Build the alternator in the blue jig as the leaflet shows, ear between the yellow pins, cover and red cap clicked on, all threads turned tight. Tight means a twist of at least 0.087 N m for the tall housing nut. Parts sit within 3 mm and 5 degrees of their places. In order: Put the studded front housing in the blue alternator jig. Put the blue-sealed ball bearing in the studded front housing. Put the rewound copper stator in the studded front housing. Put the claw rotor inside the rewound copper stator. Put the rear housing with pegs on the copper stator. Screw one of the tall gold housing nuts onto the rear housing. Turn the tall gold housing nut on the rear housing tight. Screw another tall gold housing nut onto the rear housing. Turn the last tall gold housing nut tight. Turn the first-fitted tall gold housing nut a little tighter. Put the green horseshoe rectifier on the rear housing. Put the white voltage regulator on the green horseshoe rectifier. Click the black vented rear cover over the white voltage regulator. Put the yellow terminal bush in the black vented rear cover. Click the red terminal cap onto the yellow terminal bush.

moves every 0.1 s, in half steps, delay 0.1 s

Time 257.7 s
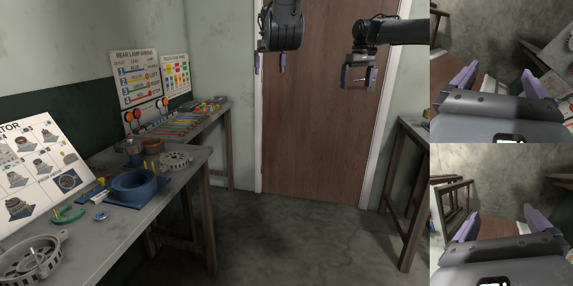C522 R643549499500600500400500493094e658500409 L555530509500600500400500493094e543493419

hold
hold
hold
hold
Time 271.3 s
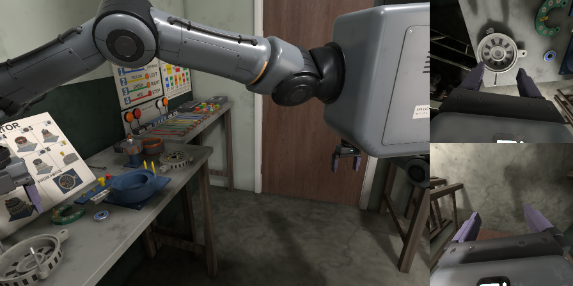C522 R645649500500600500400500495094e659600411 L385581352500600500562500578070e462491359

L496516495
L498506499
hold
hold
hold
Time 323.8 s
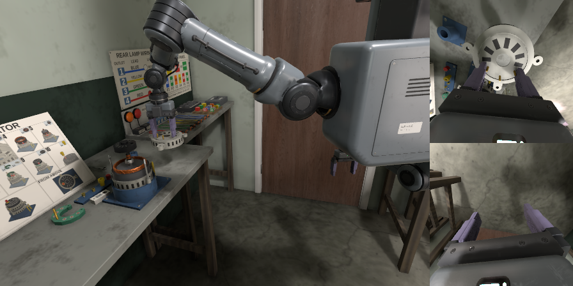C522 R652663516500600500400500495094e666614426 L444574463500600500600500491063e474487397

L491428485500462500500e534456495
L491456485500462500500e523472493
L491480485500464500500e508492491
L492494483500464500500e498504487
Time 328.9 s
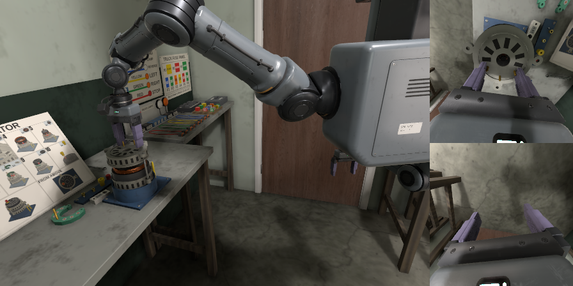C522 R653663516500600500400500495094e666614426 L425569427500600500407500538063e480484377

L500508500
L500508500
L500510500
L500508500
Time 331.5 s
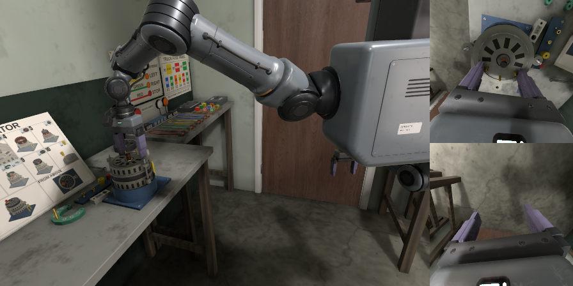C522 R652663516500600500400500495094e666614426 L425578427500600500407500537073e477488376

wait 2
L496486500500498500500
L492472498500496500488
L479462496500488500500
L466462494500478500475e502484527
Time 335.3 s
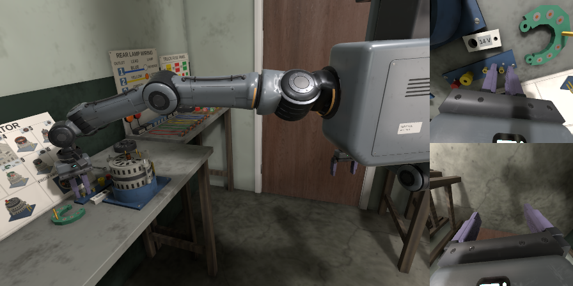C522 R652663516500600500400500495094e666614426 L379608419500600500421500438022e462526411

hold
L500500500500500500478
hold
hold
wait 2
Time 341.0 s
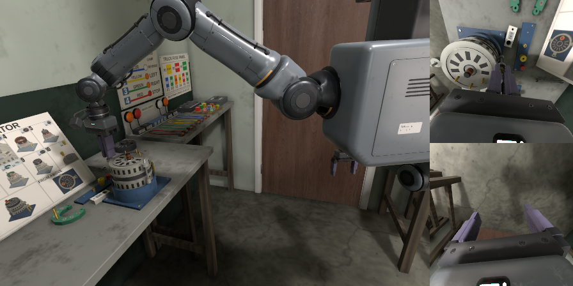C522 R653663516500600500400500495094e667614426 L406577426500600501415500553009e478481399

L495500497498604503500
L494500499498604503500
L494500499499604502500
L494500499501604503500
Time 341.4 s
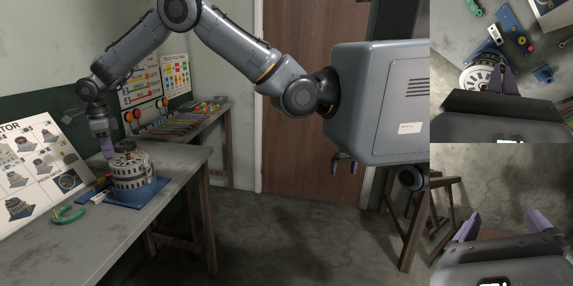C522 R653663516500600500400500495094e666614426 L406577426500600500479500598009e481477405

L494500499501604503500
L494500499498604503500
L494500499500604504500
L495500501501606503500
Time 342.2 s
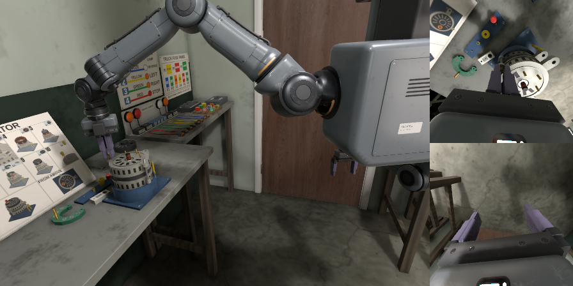C522 R653663515500600500400500495094e666614426 L406577425500600500598500519009e483477417

L495500501501604503500
L496500502499604502500
L497500501499606502500
L497500501499606502500
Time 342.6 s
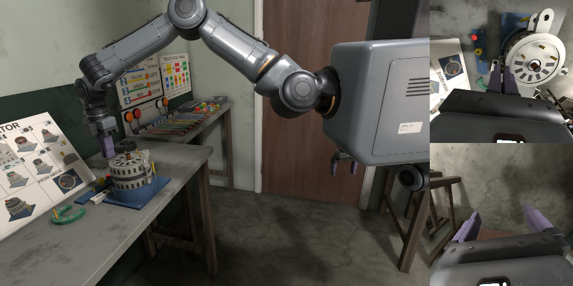C522 R653663515500600500400500495094e666614426 L406577426500600501582500443009e483480424

L497500501499604502500
L497500501499596502500
L497500501499560502500
hold
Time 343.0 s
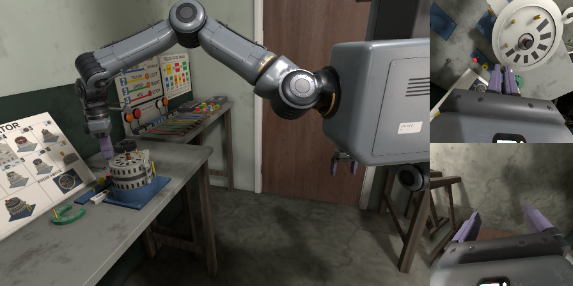C522 R653663516500600500400500495094e666614426 L406577426500600501522501403009e482485429

hold
hold
L498500499500500500510
L498500499500500500507
hold
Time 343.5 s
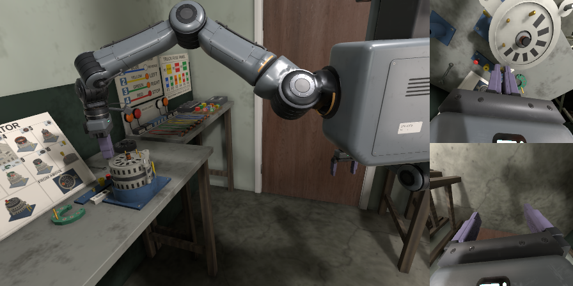C522 R653663516500600500400500495094e666614426 L406577426500600501519501402009e482485430

hold
hold
hold
L500500500500476500500
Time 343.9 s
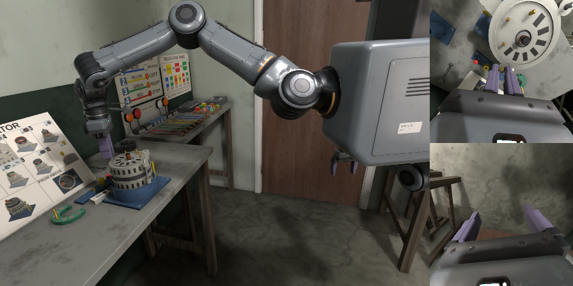C522 R652663516500600500400500495094e666614426 L405577425500600500519501402016e481485429

L502500501500432500500
L499500502502404501500
L500500500500396500500
L500500500500396500500
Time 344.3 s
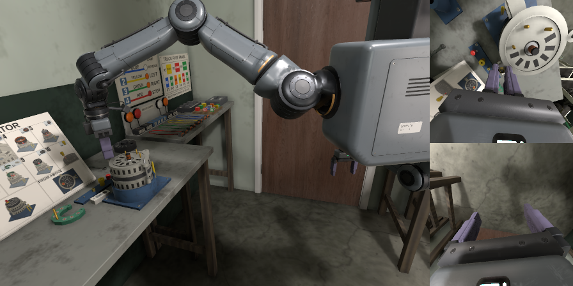C522 R652663516500600500400500495094e666614426 L405577426499600501559501419016e482482427

L500498500500396500500
L500500500500396500500
L500500500500396500500
L500500500502396501500
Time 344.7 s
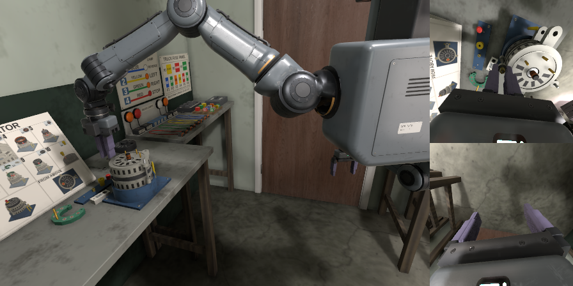C522 R652663516500600500400500495094e666614426 L405577426499600500599501486016e483478421

L500500500502396501500
L500500500500396500500e501496479
L500500500500396500500
L500500500500394500500
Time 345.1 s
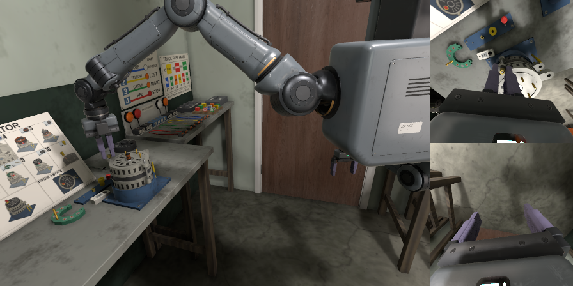C522 R652663515500600500400500495094e666614426 L405577426499600501579500562016e483477415

L502500501500394500500
L501500498500396500500
L500500500501396498500
L500500500501396498500
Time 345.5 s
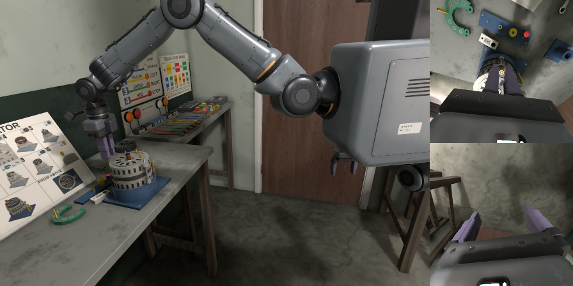C522 R652663516500600500400500495094e666614426 L406577425499600500509500600016e482476408

L500500500500396500500
L500500500500396500500
L500500500500396500500e491510480
L500500500500396500500
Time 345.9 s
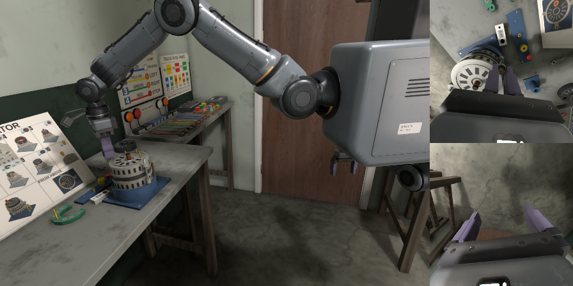C522 R652663516500600500400500495094e666614426 L406577425499600500435499576016e480479402

L500500500500396500500
L500500500500396500500
L500500500501396498500
L500500500501396498500
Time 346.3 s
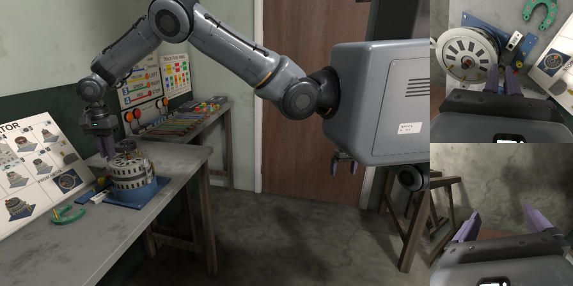C522 R652663516500600500400500495094e666614426 L406577425499600500400499505016e477482397

L502500501500396500500
L500502500500420500500e490516489
L500500500500462500500
hold
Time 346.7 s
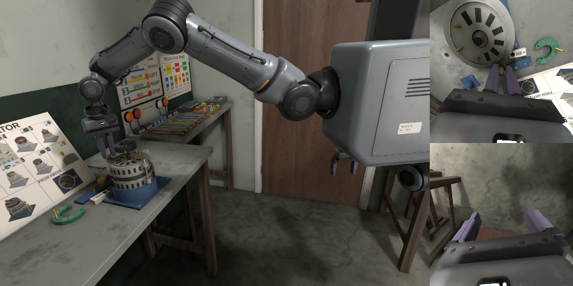C522 R652663516500600500400500495094e666614426 L406577425499600500422500437016e474487392

hold
hold
L500500500500502500484
hold
hold
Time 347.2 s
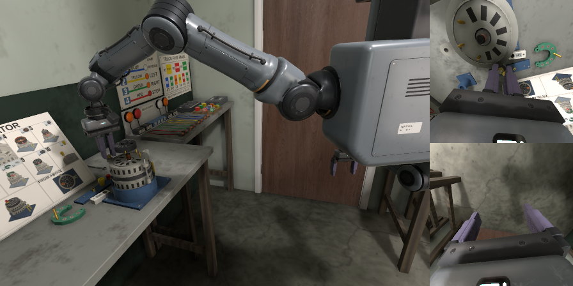C522 R652663516500600500400500495094e666614426 L406577425499600500424500434016e474487392

hold
hold
hold
L498500499500522500500
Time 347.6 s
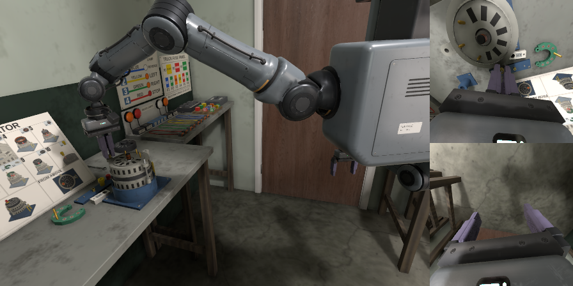C522 R653663516500600500400500495094e666614426 L406577426499600500424500435009e474487392

L498500499500566500500
L498500499499594502500
L498500499499602502500
L498500499497604501500
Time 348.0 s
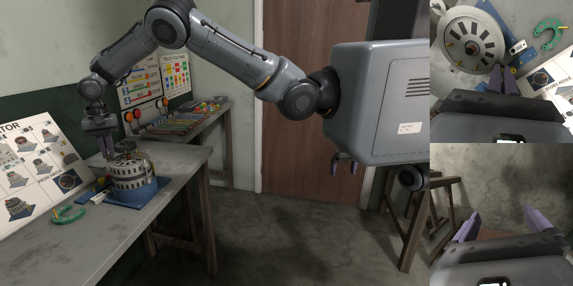C522 R652663516500600500400500495094e666614426 L406577426500600501402500481009e476484394

L498500499497604501500
L498500499499604502500e516478528
L498500499499604502500
L498500499499604502500
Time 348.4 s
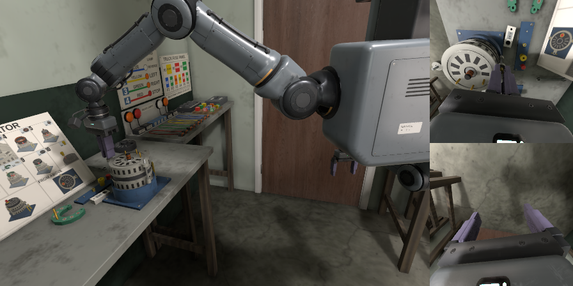C522 R653663516500600500400500495094e666614426 L406577426500600500418500558009e479480400

L498500499499604502500
L498500499499602502500
L498500499499602502500
L498500499499604502500
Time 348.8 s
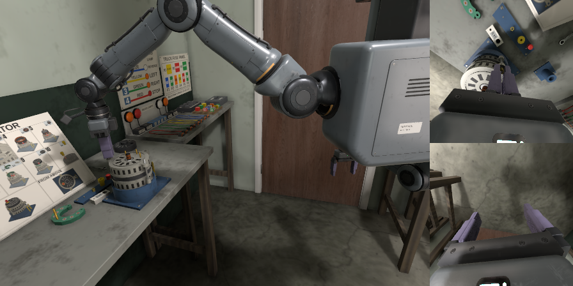C522 R653663516500600500400500495094e666614426 L406577426500600500484500599009e481477405

L498500499499604502500
L498500499499604502500
L498500499499604502500
L498500499499602502500e506504536
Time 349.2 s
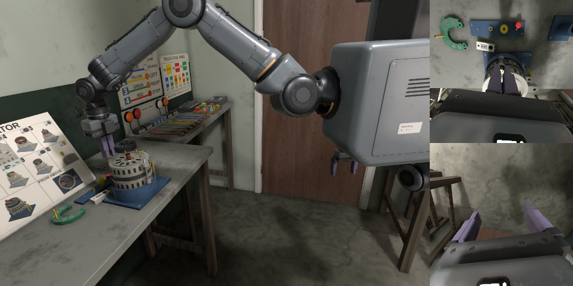C522 R653663516500600500400500495094e666614426 L406577426499600501560500580009e483476411

L499500497499602502500
L499500497499604502500
L498500499497604501500
L498500499497602501500
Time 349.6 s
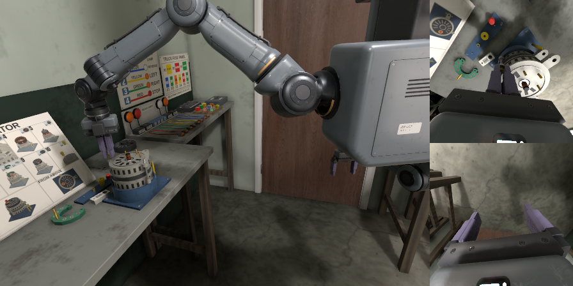C522 R652663516500600500400500495094e666615426 L406577426499600501599500513009e484477418

L498500499499602502500
L498500499499604502500
L498500499499604502500
L498500499499604502500
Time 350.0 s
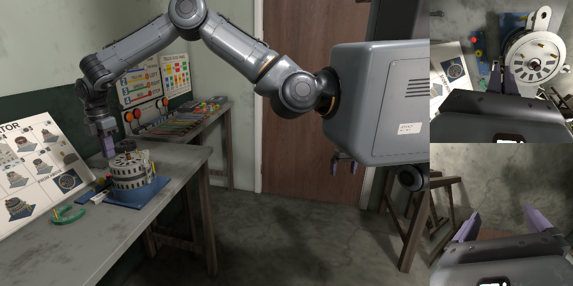C522 R652663516500600500400500495094e666615426 L406577426500600501579501438009e483480424

L498500499499602502500
L498500499499602502500
L498500499499604502500
L498500499497604501500
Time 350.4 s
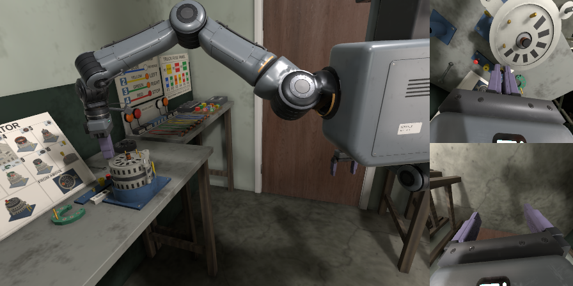C522 R653663516500600500400500495094e666615426 L406577426500600501511501401009e482485430

L498500499497604501500
L498500499499580502510
L498500499500536500507
L498498499500508500500
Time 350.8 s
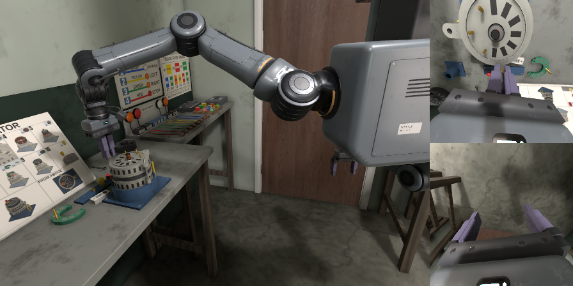C522 R653663516500600500400500495094e666615426 L406577426500600501448500415009e481490434

hold
hold
hold
L500502500500476500500
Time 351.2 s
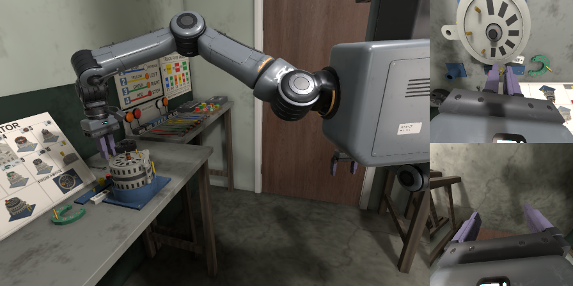C522 R652663516500600500400500495094e666615426 L406577425500600501447500415016e480490434

L500502500500432500500
L500500500500404500500
L500500500500396500500
L500500500500396500500
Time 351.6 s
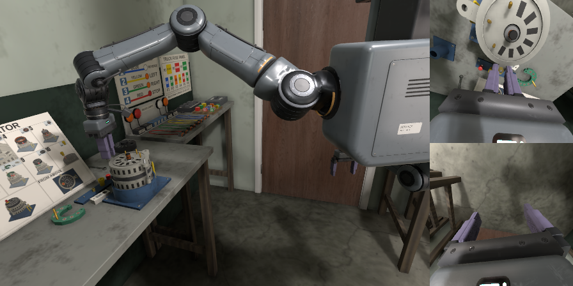C522 R652663516500600500400500495094e666615426 L406577425499600500498500400016e481487432

L500500500500396500500
L500500500502396501500
L500500500502394501500
L500500500501396498500e504484479
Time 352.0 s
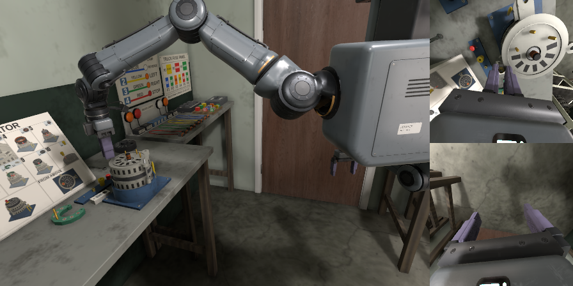C522 R652663516500600500400500495094e666615426 L406577425499600501571501430016e483482426

L500500500501396498500
L500500500500396500500
L502500501500396500500
L500500500500396500500
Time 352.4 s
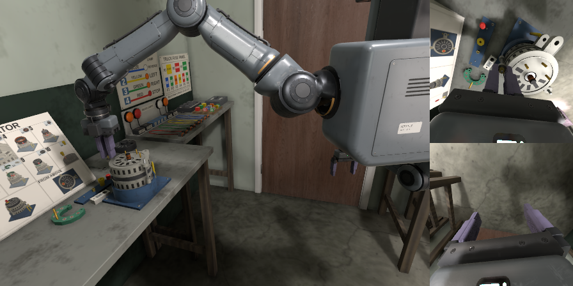C522 R652663516500600500400500495094e666614426 L406577425500600501600500502016e483478421

L498500499500396500500
L500500500500396500500
L500500500500396500500
L500500500500396500500
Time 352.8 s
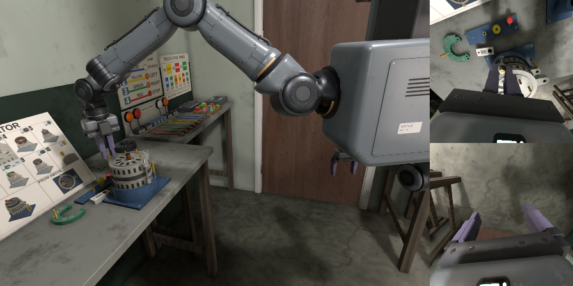C522 R652663516500600500400500495094e666614426 L406577425499600500568500574016e483476414

L500500500500396500500
L500500500500396500500
L500500500500396500500
L499500502500396500500
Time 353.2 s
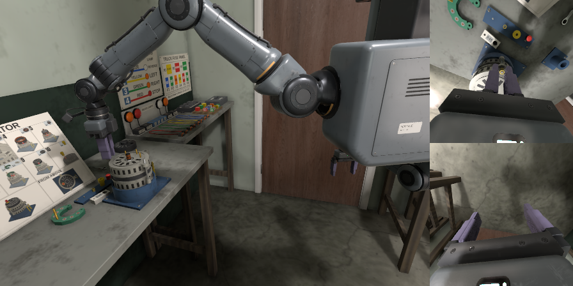C522 R652663516500600500400500495094e666614426 L406577425499600500494500600016e482477407

L499500502500396500500e493508481
L500500500500396500500
L500500500500396500500
L500502500500394500500
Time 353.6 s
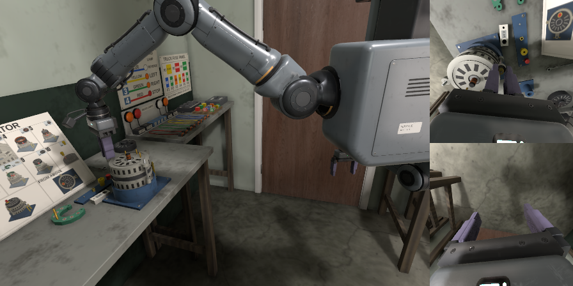C522 R652663516500600500400500495094e666614426 L406577425499600500424499565016e480478402

L500502500500394500500
L500500500501420498500
L500500500501464498500
L500500500500492500500
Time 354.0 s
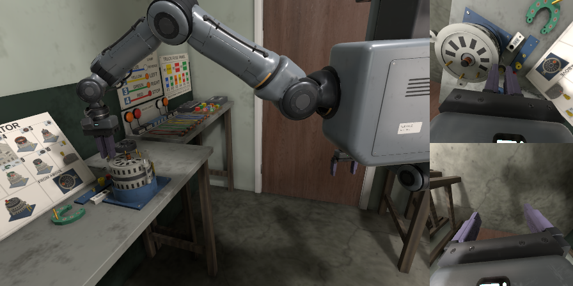C522 R652663516500600500400500495094e666614426 L406578425500600501400500504016e477482396

hold
hold
L500500500500500500484
hold
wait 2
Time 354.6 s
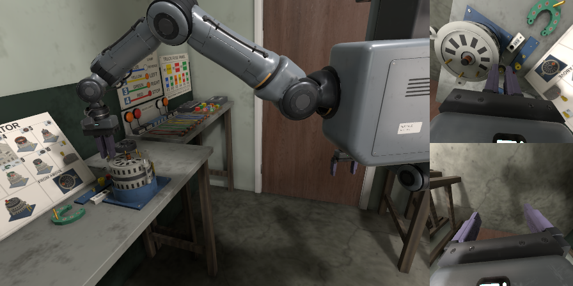C522 R652663516500600500400500495094e666614426 L406577426499600500400499502016e477483396

hold
hold
L498500499500526500500
L498500499499568502500
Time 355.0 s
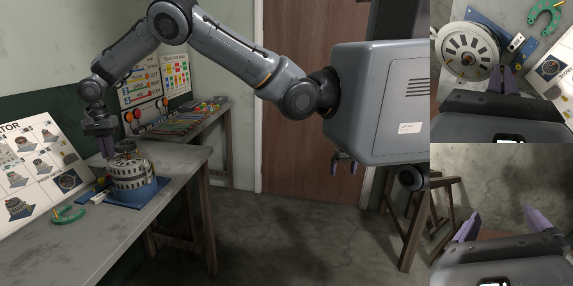C522 R653663516500600500400500495094e666614426 L406578426500600501400500505009e477483396

L498500499499596502500
L498500499497606501500e515480533
L498500499497606501500
L498500499499606502500
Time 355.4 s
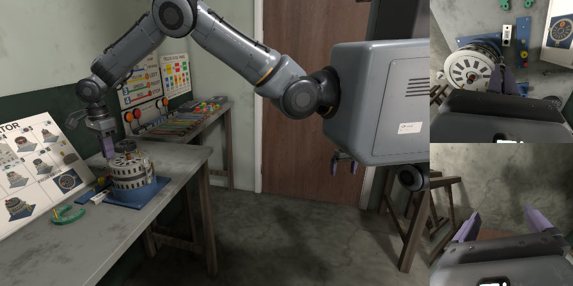C522 R653663516500600500400500495094e666614426 L406578426500600500429500570009e479479401

L498500499499606502500
L498500499499606502500
L498500499499606502500
L498500499499606502500
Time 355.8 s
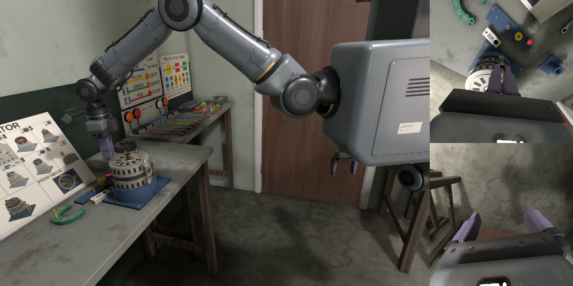C522 R653663516500600500400500495094e666614426 L406578426499600500502500600009e482477407

L499500497499606502500
L499500497499606502500
L499500497497604501500e505504538
L499500497497604501500
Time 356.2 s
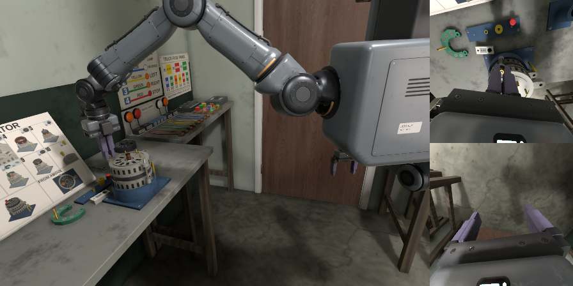C522 R652663516500600500400500495094e666614426 L406578426499600501574500567009e483476412

L499500497499606502500
L499500497499606502500
L499500497497606501500
L499500497497604501500
